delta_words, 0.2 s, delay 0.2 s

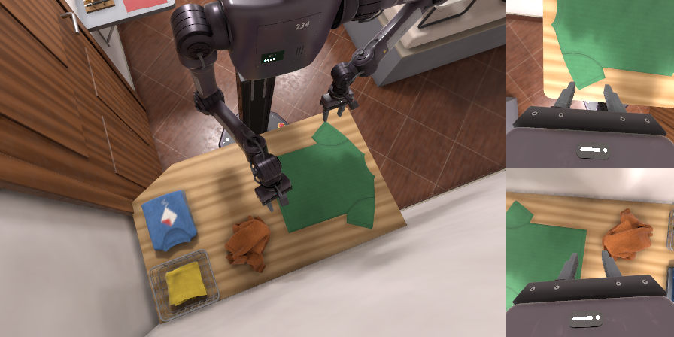R 97 938 128, 22 90 -38, -86 0 -51, 45. L 334 995 494, 9 97 -24, -94 0 -35, 55. Base. Camera 1159, 1 96 26, 100 -1 0

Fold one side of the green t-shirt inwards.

R near 1 tipaway 0 L near 1 tipaway 0 B497556531
